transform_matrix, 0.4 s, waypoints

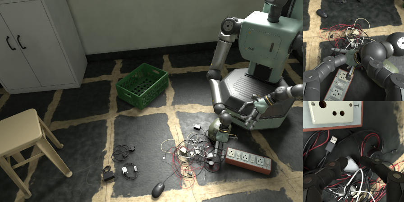R 566 46 82, 38 15 -91, 83 38 41, 17, tips 0 -18 144, 23 101 131, 0 17 146, -23 102 130. L 486 103 412, 50 -58 -64, -77 -64 -1, 22, tips 0 21 145, 23 -103 129, 0 -18 146, -23 -103 129. Camera 1421 383 1405, -48 -54 -69, -68 73 -9
right matrix: -0.409 0.830 0.379 0.566 0.912 0.381 0.148 0.046 -0.021 0.406 -0.914 0.082; gripper: 0.017; thumb: 0.000 -0.018 0.144; index: 0.023 0.101 0.131; middle: 0.000 0.017 0.146; ring: -0.023 0.102 0.130
left matrix: 0.405 -0.767 0.498 0.486 -0.498 -0.642 -0.583 0.103 0.766 -0.012 -0.642 0.412; gripper: 0.022; thumb: 0.000 0.021 0.145; index: 0.023 -0.103 0.129; middle: 0.000 -0.018 0.146; ring: -0.023 -0.103 0.129

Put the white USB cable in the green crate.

right matrix: -0.409 0.830 0.378 0.571 0.912 0.382 0.148 0.043 -0.021 0.406 -0.914 0.108; gripper: 0.015; thumb: 0.000 -0.017 0.144; index: 0.023 0.103 0.129; middle: 0.000 0.013 0.145; ring: -0.023 0.102 0.129
left matrix: 0.405 -0.767 0.498 0.486 -0.499 -0.642 -0.582 0.103 0.766 -0.012 -0.643 0.412; gripper: 0.021; thumb: 0.000 0.021 0.144; middle: 0.000 -0.019 0.146
